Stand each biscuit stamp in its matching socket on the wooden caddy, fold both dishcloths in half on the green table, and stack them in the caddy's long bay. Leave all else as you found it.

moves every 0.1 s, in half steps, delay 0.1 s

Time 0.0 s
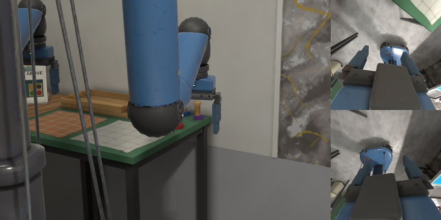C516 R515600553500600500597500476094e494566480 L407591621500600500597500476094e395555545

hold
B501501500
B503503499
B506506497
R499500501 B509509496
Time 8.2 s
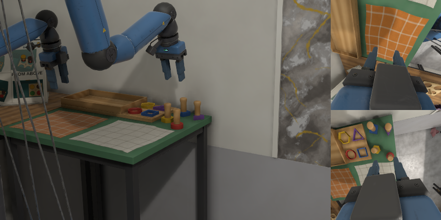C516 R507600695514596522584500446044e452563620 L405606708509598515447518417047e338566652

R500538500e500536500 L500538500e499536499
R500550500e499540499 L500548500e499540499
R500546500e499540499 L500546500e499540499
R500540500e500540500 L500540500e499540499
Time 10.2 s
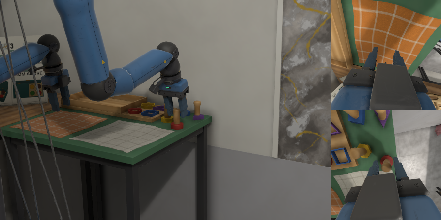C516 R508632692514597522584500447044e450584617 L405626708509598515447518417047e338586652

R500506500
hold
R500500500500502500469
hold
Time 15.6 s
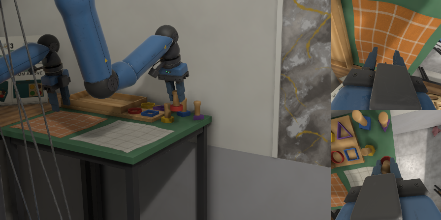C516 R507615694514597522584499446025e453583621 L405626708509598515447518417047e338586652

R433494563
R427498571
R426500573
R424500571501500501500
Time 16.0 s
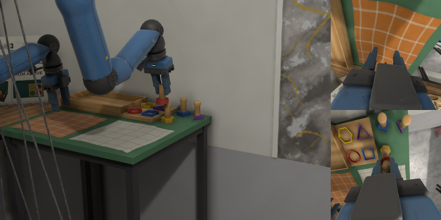C516 R492614708515597521584499446025e450581629 L405626708509598515447518417047e338586652

R426500570
R430500569
R434504564
R451518548
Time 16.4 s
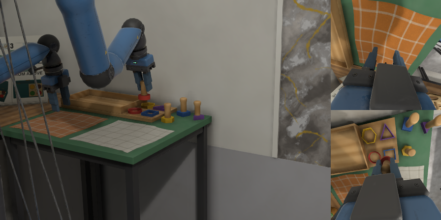C516 R476614724514597521584499446025e447578638 L405626708509598515447518417047e338586652

R470532529
R484540513
R496540501
R501524499
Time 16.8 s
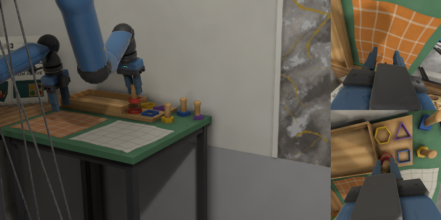C516 R470622730514597521584500446025e445577640 L405626708509598515447518417047e338586652

R501506499
hold
hold
R500506503499500499500
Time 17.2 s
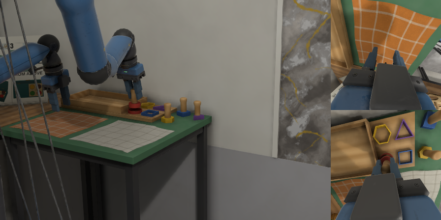C516 R470624730514597522584500446025e445578639 L405626708509598515447518417047e338586652

R500512503
R499514501
R500514500
R500514500
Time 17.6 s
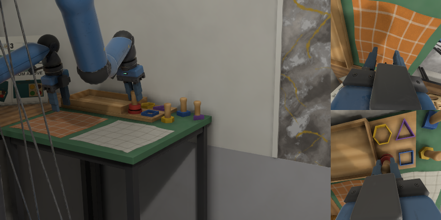C516 R470626730515597521584499446025e445577640 L405626708509598515447518417047e338586652

R500512500
R500510500
R500508500
hold
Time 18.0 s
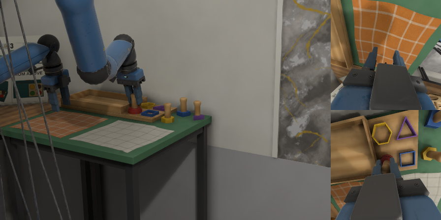C516 R470629730515597521584499446025e445577640 L405626708509598515447518417047e338586652

hold
R500502500500500500513
hold
hold
hold
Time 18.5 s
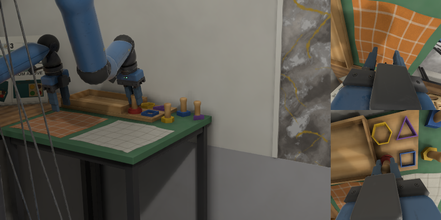C516 R470629730515597521584499446032e445577640 L405626708509598515447518417047e338586652

hold
hold
R499486499
R499462499
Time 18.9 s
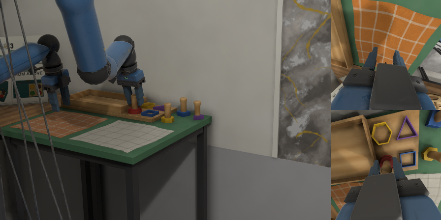C516 R470628730515597521584499446038e445577640 L405626708509598515447518417047e338586652

R501446499
R506440497
R520452489500500500506
R538474476
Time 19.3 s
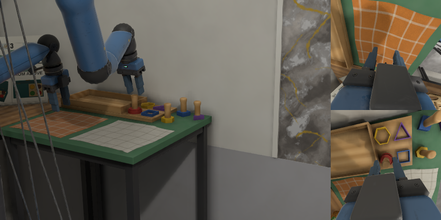C516 R472616729515597522584499446038e446577640 L405626708509598515447518417047e338586652

R558492462
R577500453
R587508446
R587516446
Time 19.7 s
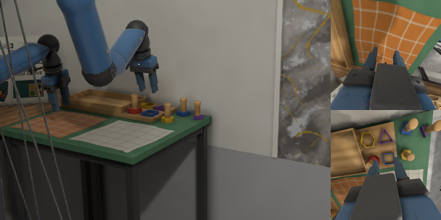C516 R488616719514597522584499446044e451579634 L405626708509598515447518417047e338586652

R574520455500500500500
R554520467
R531512480
R511504492
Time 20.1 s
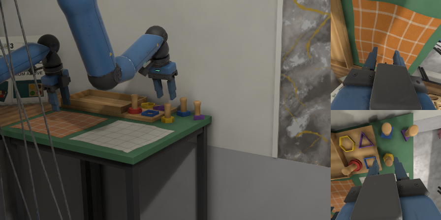C516 R500620711514597522585500447044e454580630 L405626708509598515447518417047e338586652

hold
hold
hold
R500516500
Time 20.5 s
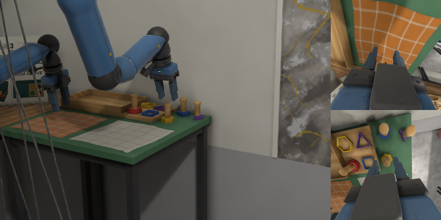C516 R501620711514597522584499446044e454580630 L405626708509598515447518417047e338586652

R500532500
R500540500
R499542501501500501500
R499540501
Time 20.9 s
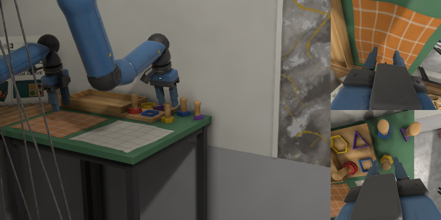C516 R501629711514597522584500446044e454581629 L405626708509598515447518417047e338586652

R500532500
R500518500
hold
hold
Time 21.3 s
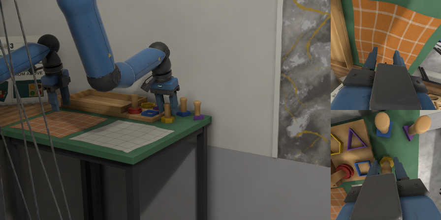C516 R501633711514597522584500446044e453581629 L405626708509598515447518417047e338586652

R500498500500500500468
hold
hold
hold
hold
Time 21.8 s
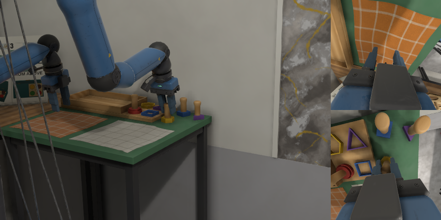C516 R501633711514597522584500446026e453581629 L405626708509598515447518417047e338586652

hold
R500496500
R499478501
R497460503
R491454514500496500500
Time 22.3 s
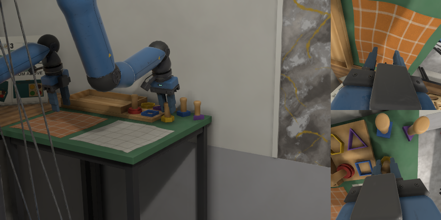C516 R500630712514597522584500446025e454580629 L405626708509598515447518417047e338586652

R483460531500492500500
R471476553499488501500
R463490573499482501500
R457498584500478500500
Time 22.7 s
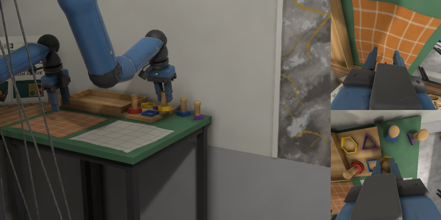C516 R496623721512597522588500453025e455577638 L405626708509598515447518417047e338586652

R452500589501478499500
R451500587503478500500
R455500583501478501500
R465498565500482500500
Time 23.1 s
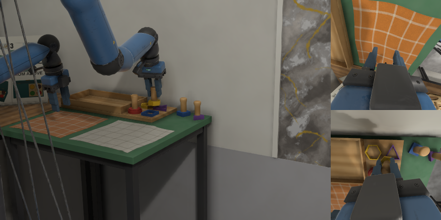C516 R485623740508597524595500469025e455568652 L405626708509598515447518417047e338586652

R476498544501488499500
R488500523
hold
hold
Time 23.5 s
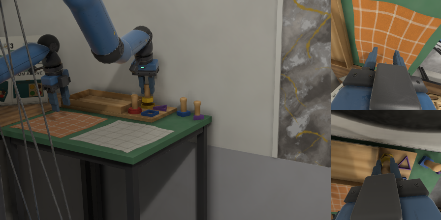C516 R481624749506597525597500476025e454565657 L405626708509598515447518417047e338586652

hold
hold
R500506500
R500514500
